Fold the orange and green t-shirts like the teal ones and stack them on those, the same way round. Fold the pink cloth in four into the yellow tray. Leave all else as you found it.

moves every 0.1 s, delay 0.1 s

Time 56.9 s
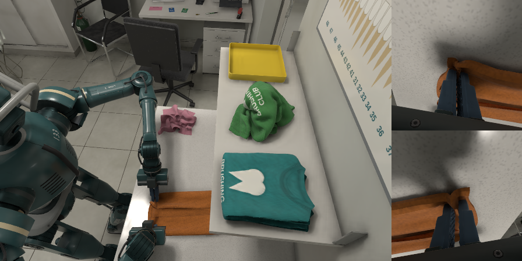C551 R465723314499586550400500497008e414696235 L463722338502586449600500503004e447660438

L500505501501500500497
hold
L500504501501500501503
hold
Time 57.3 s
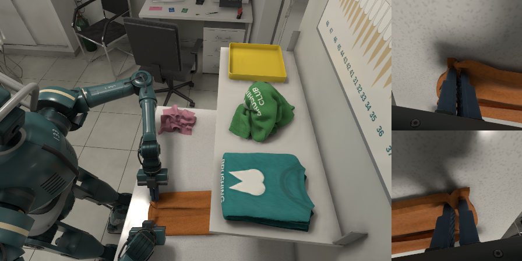C551 R465723314499586550400501497008e414696235 L463722338502586449600499503004e447660438

hold
R501500500500500500500 L501500500500500500500
hold
R500501500
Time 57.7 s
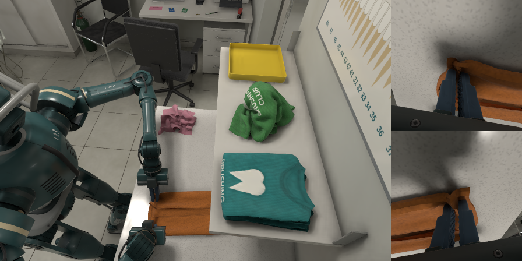C551 R465723315499586550400501496008e414696235 L463722338502586449600500503006e447660438

hold
hold
L500501500500500500495
hold
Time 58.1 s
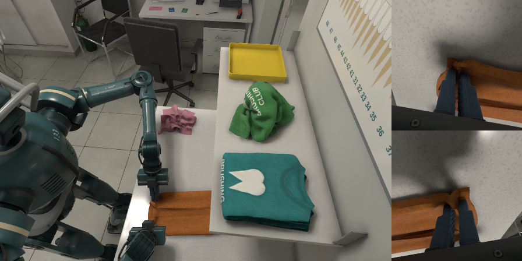C551 R465723315499586550400501497008e414696235 L463722338502586449600500503006e447660438

hold
hold
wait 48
R496497500500500499500 L495497500501500499500
R491492500500500497500 L491493500501500497500
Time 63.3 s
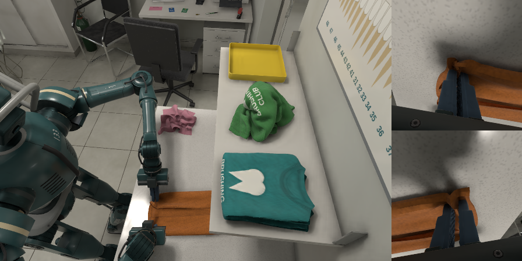C551 R465723315499586550400501497008e414696235 L463722338502586449600500503003e447660438

R487487500499500495500 L487488499501500495500
R485485500499500495500 L485485499500500494500
R484484500500500495500 L484483499500500494500
R482483500501500494500 L483482500500500494500
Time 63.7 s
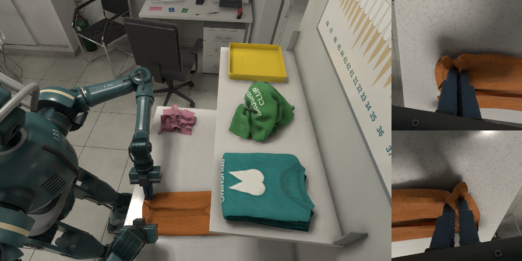C551 R461718314504587550400506497008e412694232 L459718338507586450600494503003e447657439

R481482499500500493500 L482481499500500493500
R481481500500500494500 L481481499500500493500
R481481500500500495500 L481481499500500495500
R482481500500500497500 L482481500501500497500e500484497
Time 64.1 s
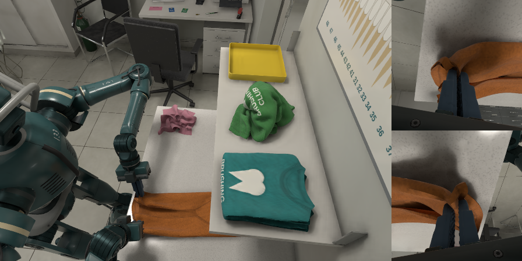C551 R452710314513586550401516497008e407691228 L450709337516585450599483503003e447652439

R483482500500500498500 L483482499500500498500
R484484500500500498500 L485484499500500498500
R487486500 L487486499
R489489500500500499500 L489488500500500499500
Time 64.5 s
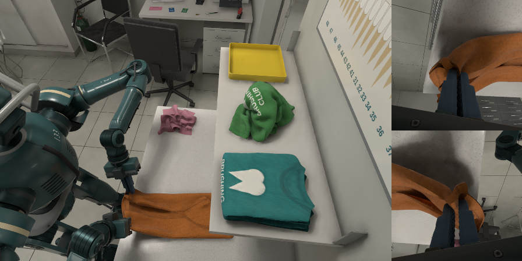C551 R445703314516585550402520497008e406688225 L443702337519585451598480503003e446647438

R494493500 L494493500
hold
R500500500
hold
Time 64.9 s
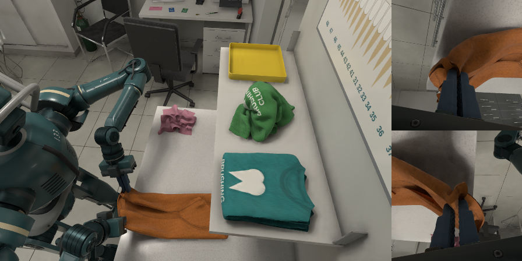C551 R443700314517585550402521498008e406686224 L441699337519585451598480503003e446645438

hold
hold
hold
R507495500 L506495500
R514490499 L513490500
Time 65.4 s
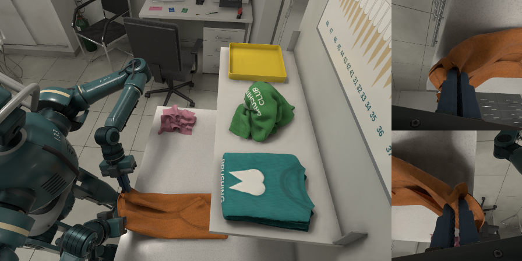C551 R443700314516585550402521497008e406686224 L441699337519585451598480503003e446645438

R520487499 L520487500
R522487499 L522487499
R525488500 L525488499
R528491500 L528491500e498495501
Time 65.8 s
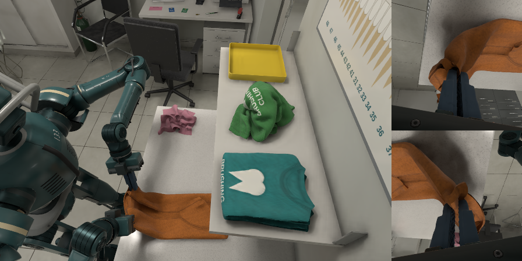C551 R450695314516585550402520497008e411685227 L448695337519585451598480503003e445643439

R531493499 L532493500e500499499
R534493499 L534494499e501501499
R537495499 L536496499
R539497499 L538498500
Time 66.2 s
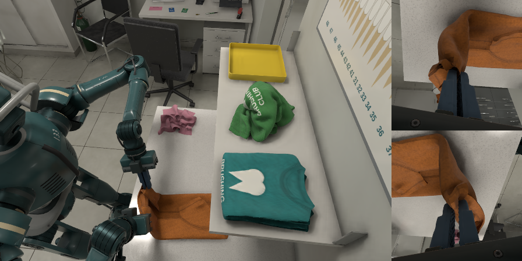C551 R465692314516585550402520497008e418684232 L463691337519585451598480503003e445643439

R539500499501500498500 L539501500500500499500
R539504499501500497500 L539504499501500497500
R540508499500500497500 L540508499501500496500
R540510499500500497500 L540511500500500496500
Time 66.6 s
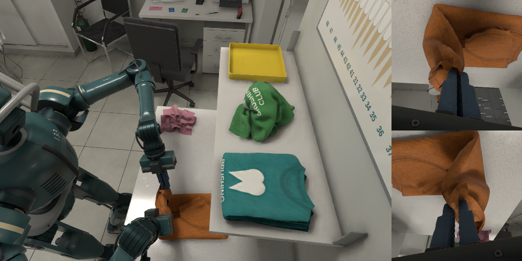C551 R481693313518584551403522497008e425684237 L479692337521585451597478503003e447645437

R540513499500500496500 L539514500499500497500
R538515499500501495500 L537516500500500496500
R536517499500501495500 L535518500500500496500e505509490
R533520500500500496500 L534519500500500495500
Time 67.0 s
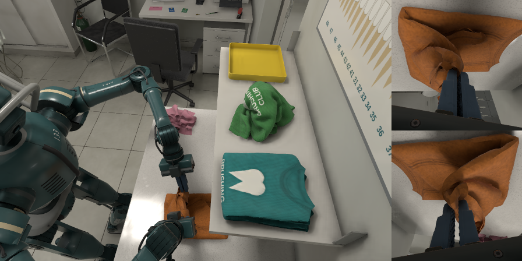C551 R495697313521584551404526497008e430684243 L493697337524584451597474503003e450650433

R531521500500500496500 L531521500
R529522500 L528522500
R526523499500501503500 L525523500500500503500
R522522499500501508500 L522522499500500507500
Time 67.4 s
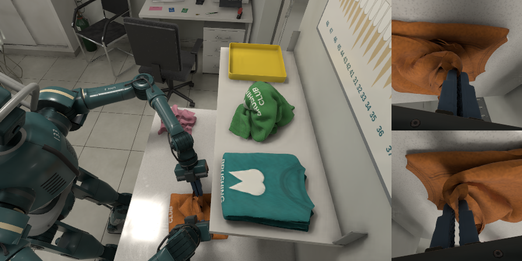C551 R510707313524583550405530497008e433686249 L508707337527583451595470503003e452655428

R517519499500500511500 L517519500500500511500
R513515500500500512500 L512516500500500512500
R509511500500500511500 L507512500500499511500
R506509500500500510500 L505508500500499510500
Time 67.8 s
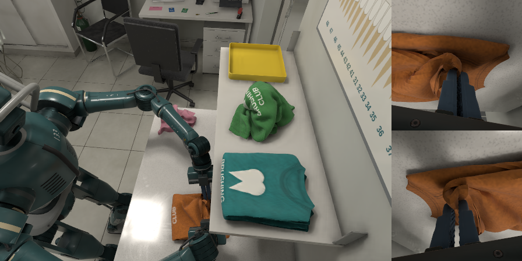C551 R516714313512586550401516497008e440683259 L514714337515586451599484502003e454662419

R502505500500500506500 L502504500500500506500
L501502500
hold
L500500500
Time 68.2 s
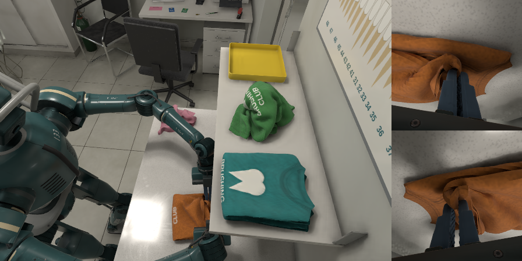C551 R517717313504586550400507497008e443680265 L516716337508587451600493503003e455664414

R501500500500501500505 L500500500500500501510
L501500500500500500506
R502500500500500500506 L503500500500500500509
R502500500 L504500500500500499500
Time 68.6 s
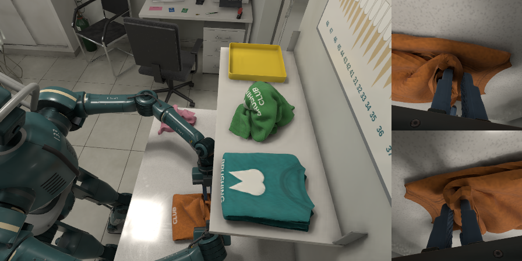C551 R518717313505586550400507497016e443680265 L516716337508587451600493503009e455664414

R503500500500500499508 L504500500500500499514
L504500500
R503500500500500499500 L504500500500500499500
R504499500500500497500 L505498500500500497500
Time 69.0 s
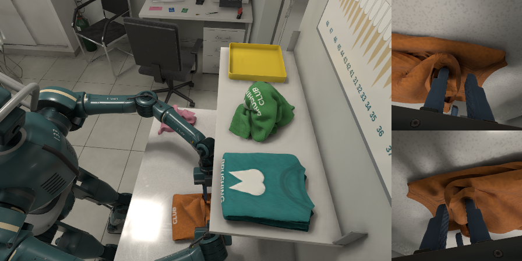C551 R518717313505586550400508497024e443679265 L517716337508587451600492503024e455664412

R506496501500500494500 L507497500500500495500
R505494500500500493500 L506494500500500493500
R502492500500500493500 L503492500500500492500
R499491500500500491500 L500490501500500491500
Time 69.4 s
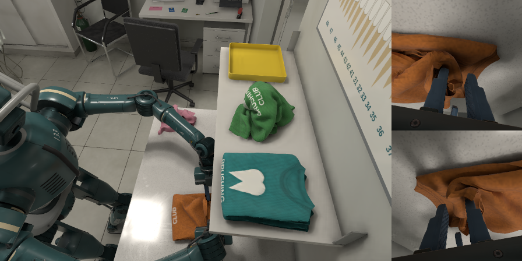C551 R520715313511586550401515497024e443680264 L520715337514586451599486503024e455663413

R497489500500500490500 L498489500500500490500
R495489500500500489500 L496489499500500489500
R494489500500500489495 L494489499500500488495
R489491500500500492500 L489490499500500492500
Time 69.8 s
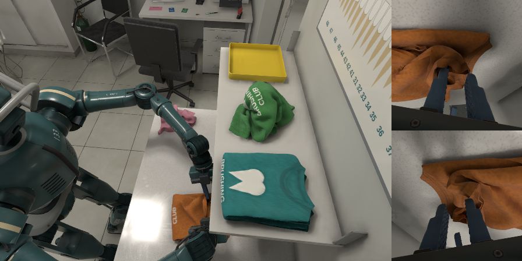C551 R519710313525583550405530497024e439683257 L519710336528583451595470503023e454660420

R483492501501500497489 L483492499500500497494
R476494502 L477493498500500501500
R471495501500500503497e488507487 L471495498500500503496
R469496501500499504500 L469496498500500504500
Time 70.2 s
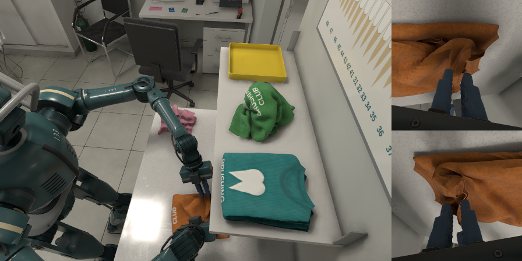C551 R511707314529581551406535498009e434685250 L511706336531581451594466503009e453657425

R471497502500499504500 L472497498500500503500
R481499501 L481499498
L492500499500500501500
hold
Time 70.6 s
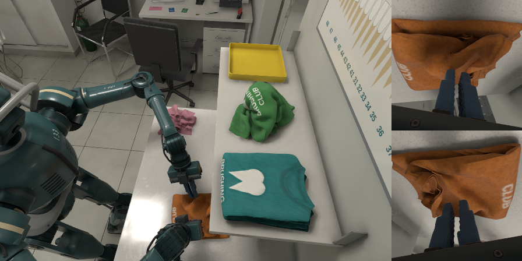C551 R501706314525582551405531497009e430687245 L501705335529582451595469503007e451654429

hold
hold
hold
hold
R495506497 L495505496e501498497
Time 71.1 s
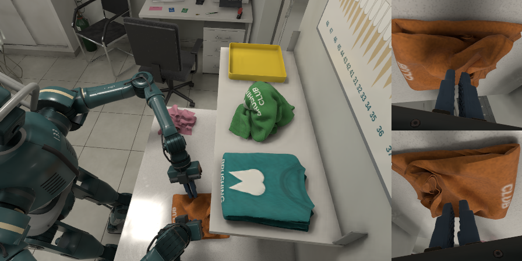C551 R502706314525582551405531497009e430687245 L501706335528582451595469503007e451654429

R489511495500500500503 L490511492e501500497
R489516494500500500503 L489515491e502504495
R493516494 L493516493e502506495
R497520496500500500496 L497519495
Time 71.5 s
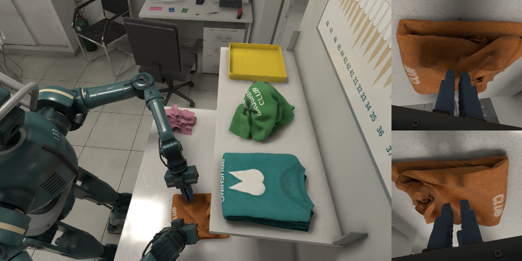C551 R498711312525582551405531497012e426689243 L497710332528582451595469503007e452655428

R501521497 L501521497
R507516498 L506517499
R512509499 L512510500500500499497
R517504500500500499500 L517504500
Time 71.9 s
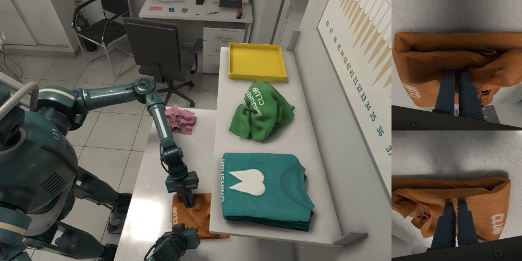C551 R500718311525582551405531497006e424692242 L499717331528582451595469503007e452659426

R521501500500500498500 L521501500500500498500
R525500500500500498500 L524500500500500498508
R526499501500500498500 L526500501500500498500
R525500501500501498500 L525500501
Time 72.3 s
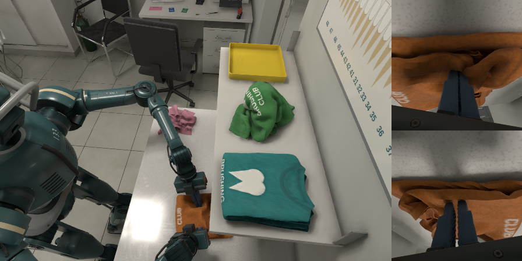C551 R507719311526582551405532497006e428691247 L506718331530582451594467503001e453660423

R524500500500501498500 L524500501500500498500
R523500500500500498500 L522500501
R522500500500500498500 L522501501500500498500
R521500501 L521501501
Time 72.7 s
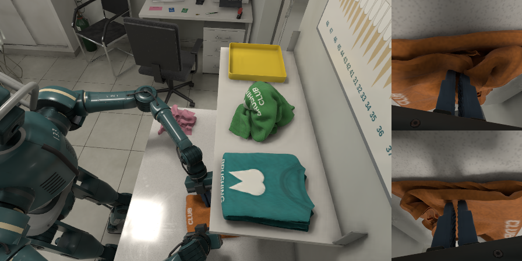C551 R518719311529581551406535497006e434689253 L518718332532581451594465503006e454663418

R520500501500500498500 L520500501
R519500500 L519500502500500499500
R517501499 L517501501500500498500
R511500500 L511501500
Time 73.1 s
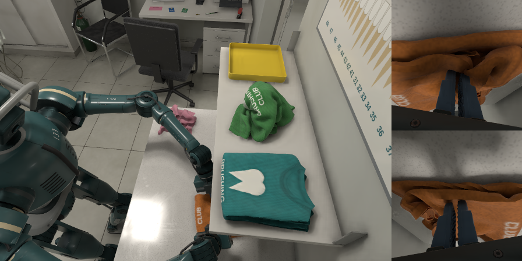C551 R526719312530581551407537497006e438686259 L525718332533581451593464503006e455665413

hold
hold
hold
hold
hold
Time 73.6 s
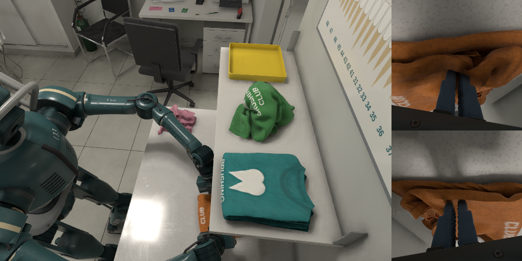C551 R528719312530580551407537497006e440684261 L528718332534580451593463503006e455665411

R498503500 L497503500
R494505500 L494505500500500501500
R488505500500500502500 L488505500500500502500
R481503499500500503500 L481502500500500503500
R474501500500500504500e487512483 L474501500501500504500
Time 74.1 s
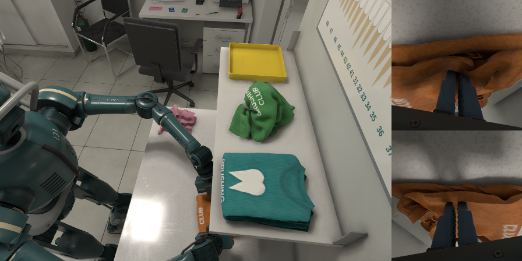C551 R526720312530581551407536497005e438686260 L525719332533581451593464503006e455665413

R468500499499500504500e484513480 L468501500501500504500e498492517
R463500499499500504500 L463501499500500504500e497490519
R460500499500500504500 L461500499500500504500
R460501500500500505500 L460501499500500505500
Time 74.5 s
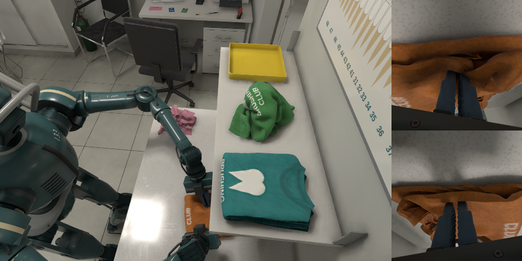C551 R515720311526582550405532497005e432690251 L515720332529582451595468503006e454662420

R462501500500500506500 L462501499500500506500
R464500500500499506500 L464500499500500506500
R465500499500499505500 L465500499500500505500
R466500499500500505500 L467500499500500505500
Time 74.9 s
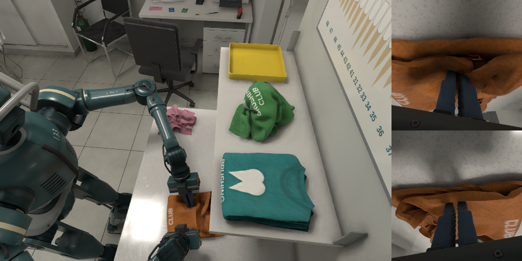C551 R497720311520584550403525497006e425692243 L497720332523584451597475503006e452660426

R468501500500500505500 L469500499500500505500
R471501500500500505500 L471500499500500505500
R473500500500499505500 L473501499500500505500
R476500500500499504500 L477501499500500504500e499496504
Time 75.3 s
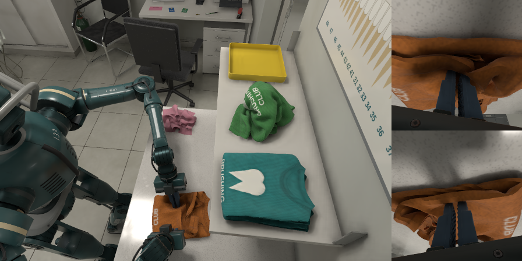C551 R484720310515585550402518498006e419693237 L483720331517585451598482503006e451659429

R481500500500500503500 L481500499500500503500
R489500500 L488500500
hold
hold
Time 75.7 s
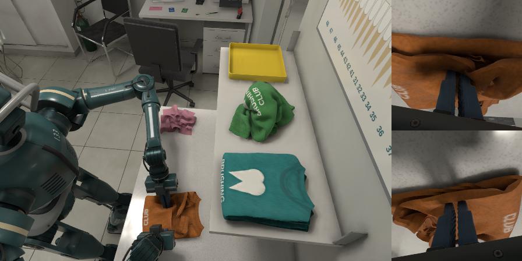C551 R476720310511586550401514497006e415693234 L475720331514586451599486503006e451658430

R500501500
hold
R500500500
R500498501 L500502500
R500496503500500499500 L500505500
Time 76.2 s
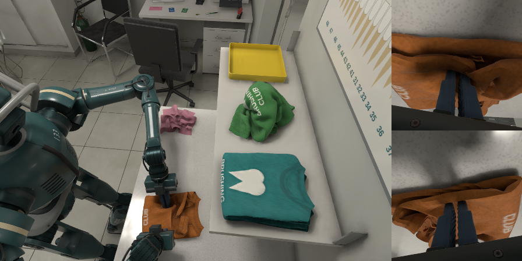C551 R476720310511586550401514497006e415693234 L475720331514586451599486503006e451658430

R500494504500500498500 L500506500
R500494504500500497500 L500507500
R500496502
hold
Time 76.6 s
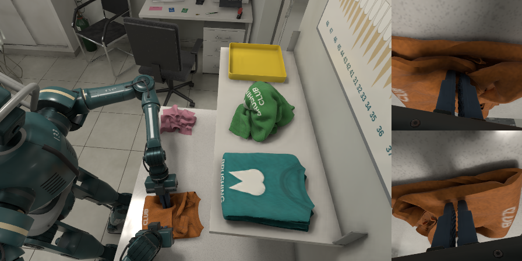C551 R476718312514585550402517497006e416693234 L475721331514586450599486503006e451659430

hold
R501500500
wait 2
R506501500500500498500
R512501501500500497500
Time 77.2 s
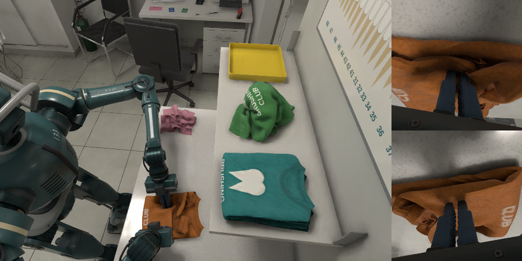C551 R476718312514585550402517497006e416693234 L475721331514586450599486503006e451659430

R516501501500500496500
R517500501500500495500
R517500501500500495500
R517501502500500495500
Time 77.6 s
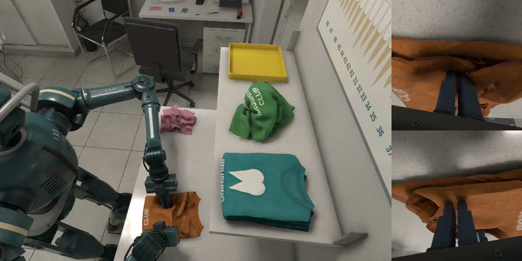C551 R482718312519584550403524497006e417693236 L475721331514586450599486503006e451659430

R518501501501500495500
R519501501501500495500
R519501501500500495500
R518501501500500495500
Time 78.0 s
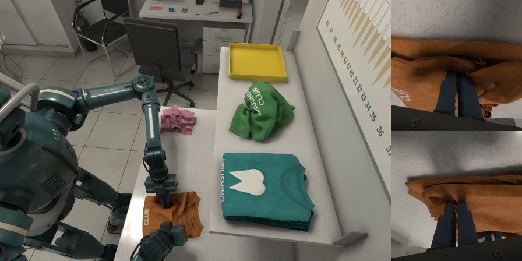C551 R490718313525582551405530497006e420694238 L475721331514586450599486503006e451659430

R518500500500500496500
R517501500500500497500
R517501501500500498500
R516501500500500498500
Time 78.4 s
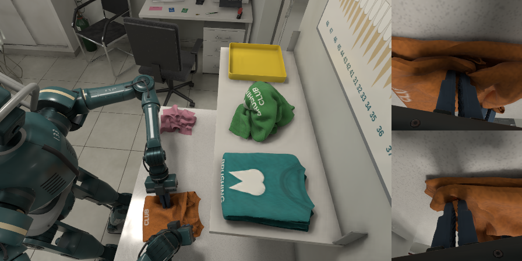C551 R497718313529581551407535497006e422694241 L475721331514586450599486503006e451659430

R515501500
R513501500500501499500
R508501500
hold
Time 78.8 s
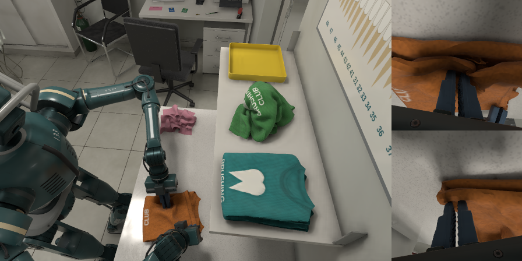C551 R502719314530581551407537497006e425693244 L475721331514586450599486503006e451659430

hold
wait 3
R499488500500500500507 L500498501
R496475500500499500515 L500490502500500501504
R494471500 L500482503
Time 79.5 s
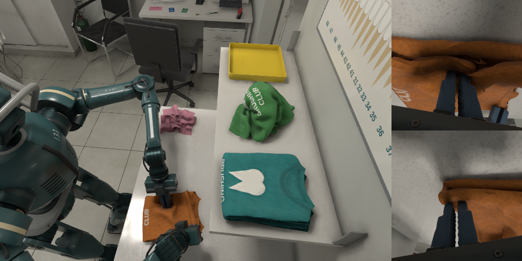C551 R502717314531581551407537498010e425693244 L475720331514586451599486503006e451659430

R493476501499498500506 L500477504500500500505
R493485500496495500500 L501478507501501500500
R494492500493491499506 L502482509502501501505
R494497501491489499500 L502486513503501502500
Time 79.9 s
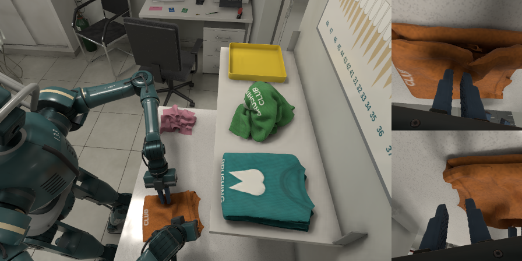C551 R500707313529582550407537493025e427688243 L475712333513586451599486503012e450655433

R494498502490488500505 L502488516504501503504
R494498502490487500500 L503490520504502504500
R494498502489486499506 L505490523504502504504
R494499502489486499500 L507492527504502503500
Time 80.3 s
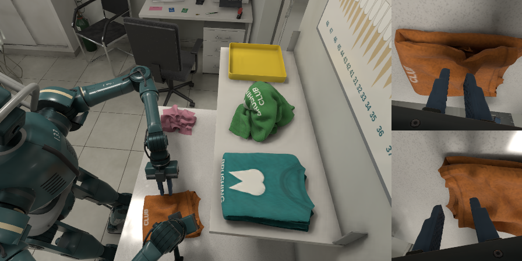C551 R497706314522588543411536473036e431684245 L476707339509589455600490500021e448652436

R494499503489485499507 L507493530505502503504
R495499503488485500500 L508494532505502503500e492495514
R495499504488485500506 L509495532504502503503e491495515
R495499504488485499500 L509497532504501503500e492497513
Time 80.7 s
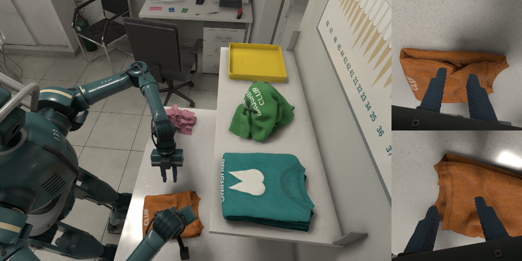C551 R495706315516594532420531449049e435680248 L479704351504592460600495497028e445650442

R494500504488485499506 L509499532504501503503e493499511
R493500504488484499500 L507499528503501503500
R493501504489484500505 L506500524502501502500
R493501505492483500500 L504500514501501501500
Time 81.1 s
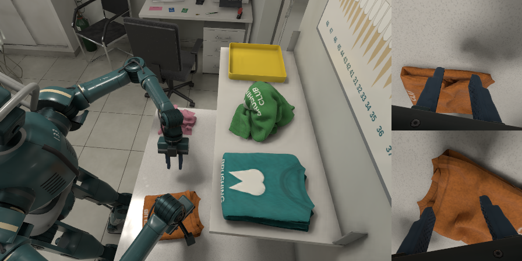C551 R492705317512598518434521428061e439676253 L483703364499594465600499495034e442650447

R492501505495482501505 L502500505
R491501506496481502500
R490502506496482502505e503491502
R491502506496483501500
